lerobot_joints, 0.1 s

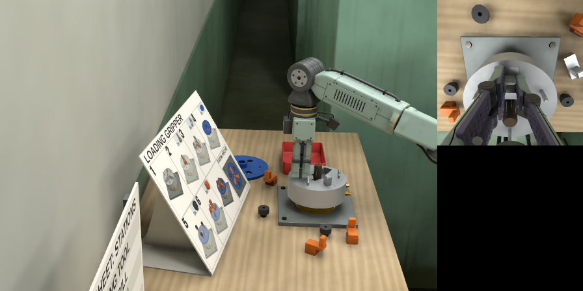R joints -85 106 74 94 -108 -104 -31, 636 293 968, 0 0 -100, 31 -95 0, 13. Torso joints 586. Base. Camera 291 1678 1656, 34 -85 -40, -93 -38 0
{"j1.pos": -84.9, "j2.pos": 106.3, "j3.pos": 74.0, "j4.pos": 93.6, "j5.pos": -107.6, "j6.pos": -104.2, "j7.pos": -31.1, "grip.pos": 11, "t1.pos": 586.0, "forward.pos": 0.0, "left.pos": 0.0, "turn_left.pos": 0.0}

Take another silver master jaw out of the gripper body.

{"j1.pos": -84.5, "j2.pos": 108.4, "j3.pos": 73.3, "j4.pos": 91.5, "j5.pos": -109.3, "j6.pos": -105.1, "j7.pos": -30.3, "grip.pos": 6, "t1.pos": 586.7, "forward.pos": -0.1, "left.pos": 0.2, "turn_left.pos": 0.0}
